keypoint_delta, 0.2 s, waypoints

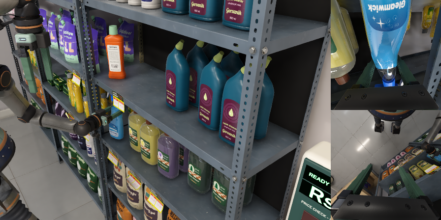R -340 316 748, 0 100 0, 13 0 99, 80. L -235 689 1286, 58 -1 81, -81 -1 58, 55. Camera 863, 0 48 88, 100 1 0

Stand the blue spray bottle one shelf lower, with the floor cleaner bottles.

R500500500 L508501511505500497497501502
